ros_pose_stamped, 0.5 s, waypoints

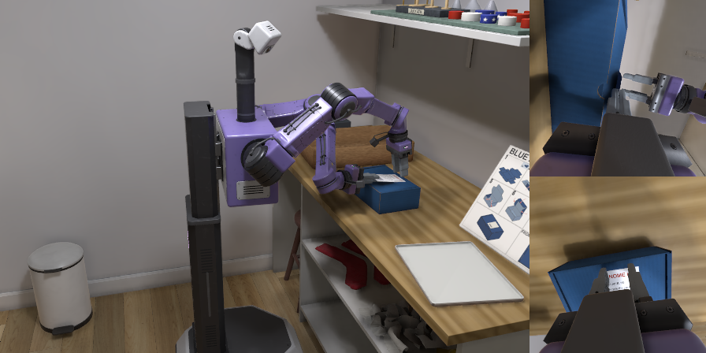R 603 -38 108, 17 2 -98, 14 -99 0, 36. L 497 -54 95, 94 30 -14, 14 2 99, 0. Base. Camera -176 -1677 778, 16 92 -37, 98 -17 -1
right_pose: {position: {x: 0.6027, y: -0.0380, z: 0.1085}, orientation: {x: -0.994, y: -0.068, z: -0.087, w: 0.005}}
right_gripper: {position: 0.0360}
left_pose: {position: {x: 0.4975, y: -0.0537, z: 0.0954}, orientation: {x: 0.452, y: 0.603, z: 0.536, w: 0.381}}
left_gripper: {position: 0.0003}
base: {forward: 0.0000, left: 0.0000, turn_left: 0.000}

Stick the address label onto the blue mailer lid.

right_pose: {position: {x: 0.6028, y: -0.0379, z: 0.0895}, orientation: {x: -0.994, y: -0.068, z: -0.088, w: 0.005}}
left_pose: {position: {x: 0.4968, y: -0.0541, z: 0.0950}, orientation: {x: 0.452, y: 0.603, z: 0.535, w: 0.381}}
left_gripper: {position: 0.0122}
